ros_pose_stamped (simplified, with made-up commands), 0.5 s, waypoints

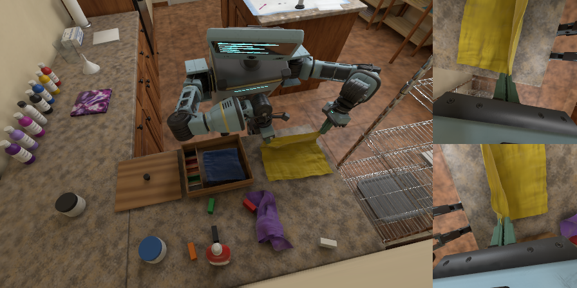R 444 -2 1018, 9 24 -97, 100 -4 9, 2. L 449 255 1017, 8 -24 -97, -100 3 -9, 2. Base. Camera 932 -287 1763, -57 7 -82, 19 98 -5
right_pose: {position: {x: 0.4438, y: -0.0023, z: 1.0181}, orientation: {x: -0.710, y: -0.692, z: -0.118, w: 0.053}}
right_gripper: {position: 0.0019}
left_pose: {position: {x: 0.4486, y: 0.2550, z: 1.0167}, orientation: {x: 0.687, y: -0.715, z: 0.117, w: 0.055}}
left_gripper: {position: 0.0018}
base: {forward: 0.0000, left: 0.0000, turn_left: 0.000}

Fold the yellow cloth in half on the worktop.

right_pose: {position: {x: 0.4834, y: -0.0041, z: 1.0061}, orientation: {x: -0.726, y: -0.678, z: -0.067, w: 0.091}}
right_gripper: {position: 0.0000}
left_pose: {position: {x: 0.4984, y: 0.2528, z: 1.0065}, orientation: {x: 0.686, y: -0.719, z: 0.062, w: 0.092}}
left_gripper: {position: 0.0005}
base: {forward: 0.0000, left: -0.0003, turn_left: 0.000}
